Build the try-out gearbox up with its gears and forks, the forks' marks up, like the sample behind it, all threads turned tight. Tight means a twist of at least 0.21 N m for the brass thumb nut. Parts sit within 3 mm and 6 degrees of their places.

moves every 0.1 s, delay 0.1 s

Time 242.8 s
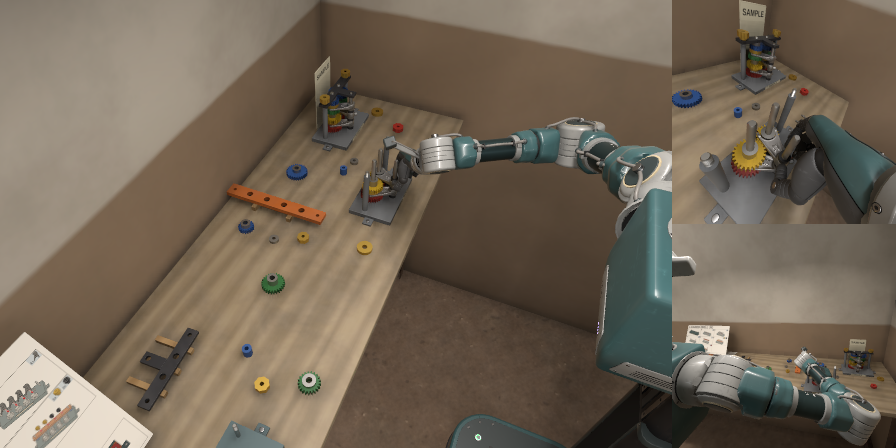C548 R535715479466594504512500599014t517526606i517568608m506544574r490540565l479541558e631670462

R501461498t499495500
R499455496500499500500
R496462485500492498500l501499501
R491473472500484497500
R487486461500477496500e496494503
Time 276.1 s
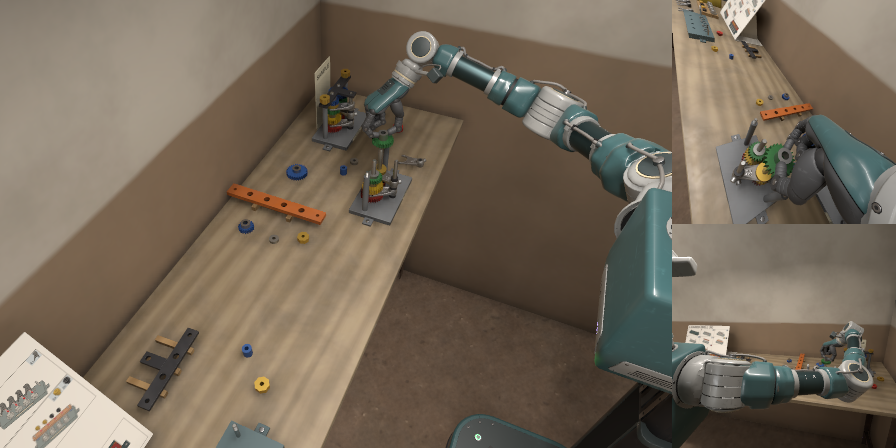C548 R527689489506598480405500469009t518530607i518563608m507545563r490542556l478542551e614655466

R501502498
R501501498
R501501499
R501501498
hold
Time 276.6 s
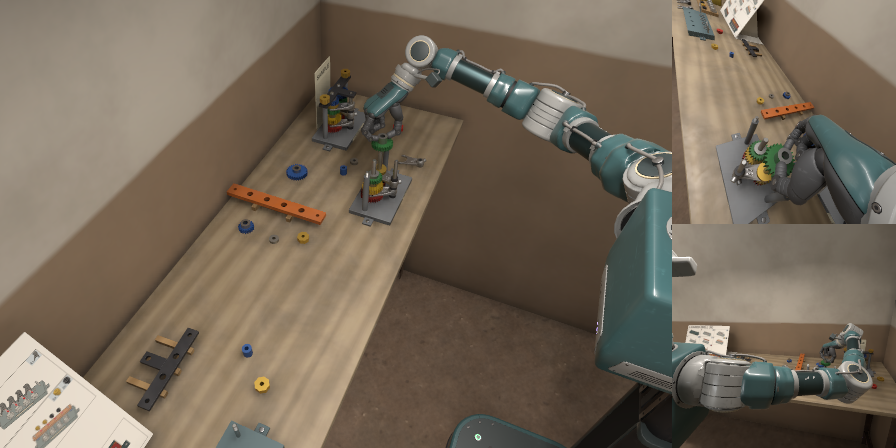C548 R527691489506598480405500469009t518530607i518563608m507545563r490542556l478542551e614656466

hold
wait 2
R501499499
R500500499501500501500
R500501498502500501500
R500502498502500501500
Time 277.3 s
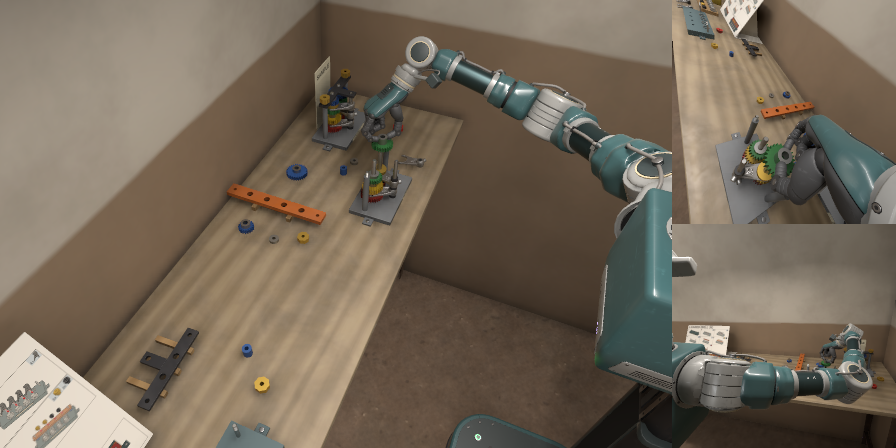C548 R527692489506598481405500469009t518530607i518563608m507545563r490542556l478542551e614656466

R501502498501500502500
R501503498t499511495i502487493r500501499
R501502498
R500501498501500500500
R500501498
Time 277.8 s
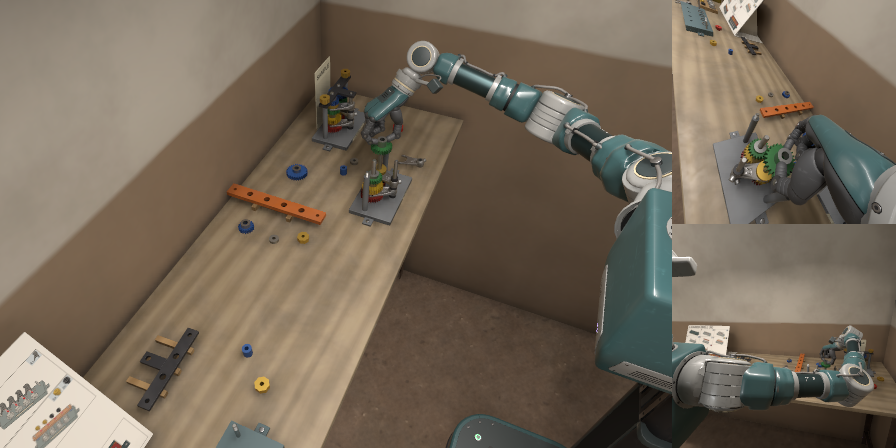C548 R526694489504598482405498469009t518530607i518563608m507545563r490543556l478542551e616657466

R501502498
R501502499
R501502499
R500502498
R501501498
